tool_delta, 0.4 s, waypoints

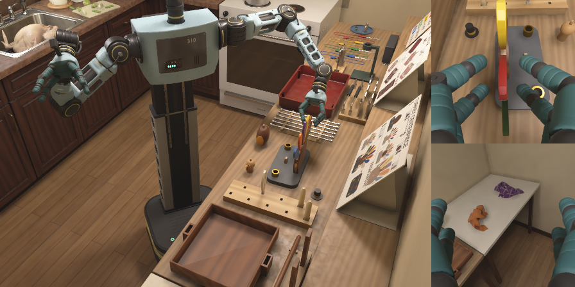R -441 618 1032, 15 24 -96, -98 12 -13, 112, tips 19 -66 131, 19 66 131, -19 66 131, -19 -66 131. L 377 992 1403, -31 59 -74, -91 4 42, 32, tips 19 24 131, 19 -24 131, -19 -24 131, -19 24 131. Base. Camera 1168, 0 62 79, 100 1 0

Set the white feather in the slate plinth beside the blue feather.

R500500499500500500500 L519489445500501499501t500500500i500499500m500500500r500500500 B500500500
